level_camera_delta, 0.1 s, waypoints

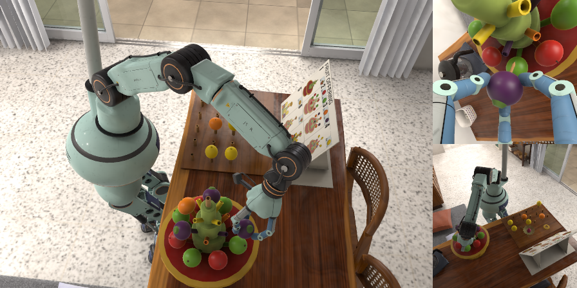R 85 952 499, -38 90 -21, 83 43 37, 43, tips 0 -31 146, 25 14 146, -25 14 146. Base. Camera 1997, 0 77 64, 100 -1 0

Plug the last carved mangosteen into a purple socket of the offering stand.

R490498482500498500486t500516494i481488491m519488492 B500500500
